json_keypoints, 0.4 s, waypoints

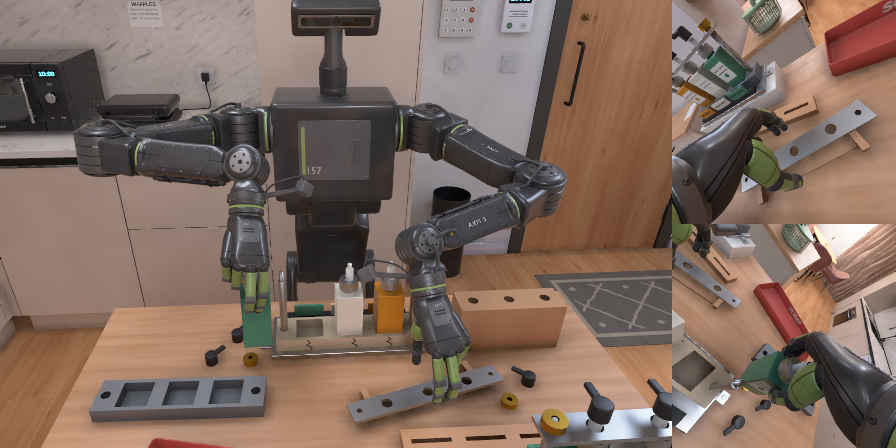R 469 -156 158, 1 -15 -99, 98 17 -2, 44, tips 15 17 124, 24 76 125, 7 76 125, -10 43 56, -22 41 51. L 563 142 52, 1 -2 -100, -96 -29 0, 74, tips 14 -2 124, 24 -91 126, 6 -90 125, -10 -41 60, -22 -40 55. Base. Camera 1160 -41 664, -88 4 -47, 4 100 0
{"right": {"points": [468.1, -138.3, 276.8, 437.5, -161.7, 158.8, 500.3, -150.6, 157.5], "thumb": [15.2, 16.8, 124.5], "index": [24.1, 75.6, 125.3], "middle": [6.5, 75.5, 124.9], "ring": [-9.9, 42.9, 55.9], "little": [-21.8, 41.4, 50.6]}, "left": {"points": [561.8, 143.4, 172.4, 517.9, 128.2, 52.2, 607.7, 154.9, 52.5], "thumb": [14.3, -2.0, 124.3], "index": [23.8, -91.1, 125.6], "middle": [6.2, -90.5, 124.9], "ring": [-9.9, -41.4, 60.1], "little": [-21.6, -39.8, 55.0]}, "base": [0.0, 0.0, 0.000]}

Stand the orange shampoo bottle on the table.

{"right": {"points": [404.3, -244.8, 252.3, 383.0, -267.9, 134.0, 429.4, -252.4, 132.7], "thumb": [16.9, 38.6, 120.3], "index": [22.9, 63.3, 123.3], "middle": [6.1, 65.2, 122.1], "ring": [-10.0, 43.2, 55.7], "little": [-21.1, 40.6, 51.1]}, "left": {"points": [507.4, 116.5, 282.7, 459.7, 116.4, 162.4, 555.5, 132.6, 163.5], "thumb": [14.4, -0.6, 124.3], "index": [23.7, -92.7, 125.4], "middle": [6.1, -92.1, 124.8], "ring": [-9.9, -41.1, 65.6], "little": [-20.9, -39.6, 58.1]}}
